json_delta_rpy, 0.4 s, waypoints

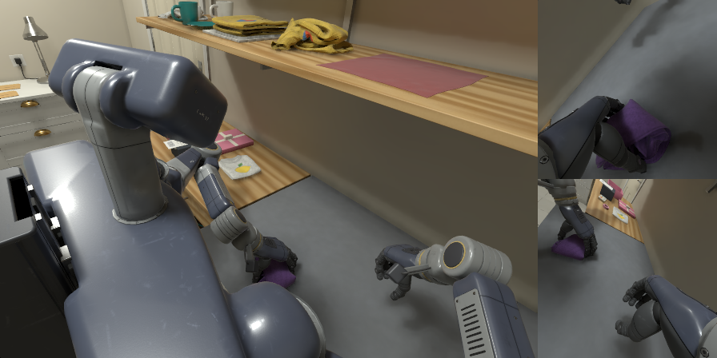R 439 -211 949, 0 0 -100, 48 87 0, 35, tips 15 21 125, 21 72 125, 4 72 125, -13 72 122, -28 74 109. L 327 41 814, 1 0 -100, -93 37 0, 91, tips 15 7 124, 21 -95 125, 4 -101 125, -12 -100 121, -27 -94 107. Base. Camera -33 -331 1495, 54 62 -57, 77 -64 4

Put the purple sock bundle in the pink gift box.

{"right": {"position": {"x": 0.1, "y": 0.0, "z": 0.0}, "rotation": {"roll": -0.1, "pitch": 0.2, "yaw": 0.2}, "thumb": {"thumb_x": 0.1, "thumb_y": 0.2, "thumb_z": 0.0}, "index": {"index_x": -0.1, "index_y": 0.1, "index_z": -0.2}, "middle": {"middle_x": -0.1, "middle_y": 0.6, "middle_z": -0.1}, "little": {"little_x": -0.1, "little_y": -0.3, "little_z": -0.6}}, "left": {"position": {"x": 0.0, "y": 0.1, "z": -0.5}, "rotation": {"roll": 0.0, "pitch": 0.1, "yaw": 0.0}, "grip": 0.77, "thumb": {"thumb_x": -0.1, "thumb_y": -9.3, "thumb_z": 0.3}, "index": {"index_x": -0.1, "index_y": 10.1, "index_z": -0.1}, "middle": {"middle_x": 0.0, "middle_y": 9.4, "middle_z": -0.1}, "ring": {"ring_x": 0.0, "ring_y": 10.0, "ring_z": -0.1}, "little": {"little_x": -1.0, "little_y": 7.8, "little_z": 2.1}}, "base": {"forward": -0.4, "left": 0.3, "turn_left": 0.0}}
